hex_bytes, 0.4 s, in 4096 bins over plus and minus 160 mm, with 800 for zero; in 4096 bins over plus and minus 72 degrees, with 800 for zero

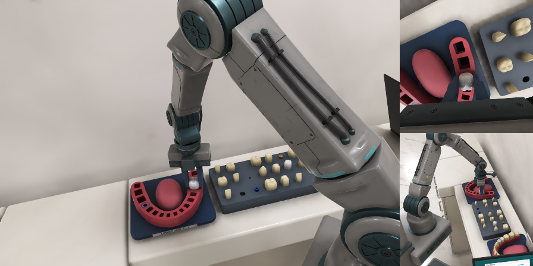R -81 561 656, 0 100 1, 100 0 -9, 28. Base. Camera 627, -6 52 85, 99 11 0

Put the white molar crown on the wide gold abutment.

7FF7FF835800800800FF2800800800
